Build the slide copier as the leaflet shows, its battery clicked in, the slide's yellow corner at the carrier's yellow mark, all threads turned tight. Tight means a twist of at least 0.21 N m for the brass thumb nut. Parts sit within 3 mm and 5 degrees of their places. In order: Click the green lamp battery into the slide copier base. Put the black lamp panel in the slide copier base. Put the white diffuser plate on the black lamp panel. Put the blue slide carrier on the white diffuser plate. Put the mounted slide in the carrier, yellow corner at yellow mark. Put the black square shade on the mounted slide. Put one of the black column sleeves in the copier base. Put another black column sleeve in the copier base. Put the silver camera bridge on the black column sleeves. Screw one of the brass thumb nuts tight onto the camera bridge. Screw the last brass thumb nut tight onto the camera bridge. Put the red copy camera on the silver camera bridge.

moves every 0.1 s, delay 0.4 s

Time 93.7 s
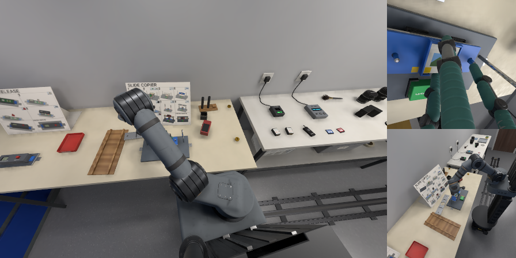C554 R455674359541591509531477592058e455566322 E487554

hold
hold
hold
hold
hold
R497489500
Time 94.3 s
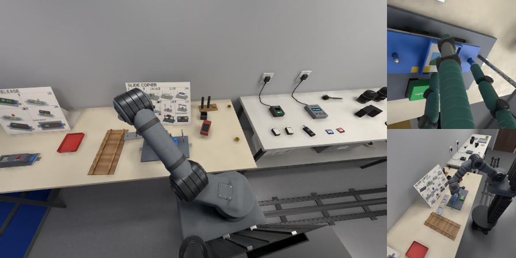C554 R455674359541591509531477592069e455566322 E487554

R494478499500500500505
R495468501501502501500
R501463506502504504500
R519474519503511511500
R538489532505519517500
R547497539504523521500
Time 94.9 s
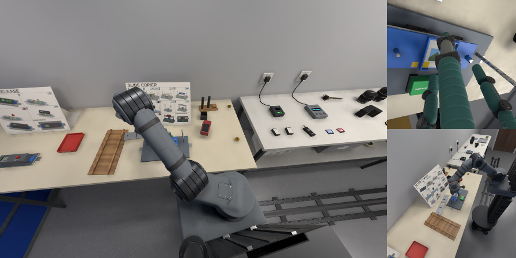C554 R453667359541591509531477592070e457562320 E487554

R547499540503523522500
R546499539502524522500
R546499539500524521500
R546500540498524521500
R546500541497524522500e552511536
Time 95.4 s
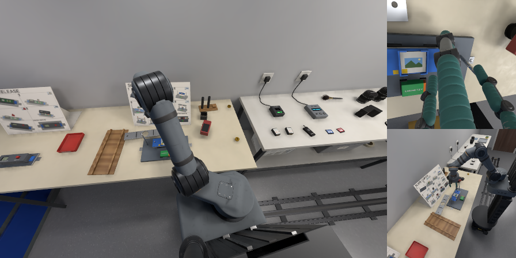C554 R469657374517598507562484577074e481551326 E487554

R546501541495523522500
R545502540493523522500
R545504540491522521500
R544505539491520521500
R537508533491518518500
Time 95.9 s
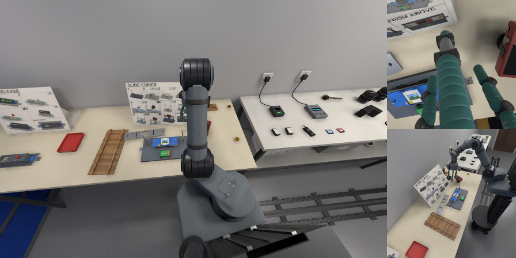C554 R495657396479598506590517540074e510555345 E487554

R529511525492514514500
R515515515496508509500
R505517506499503504500
R499511500
hold
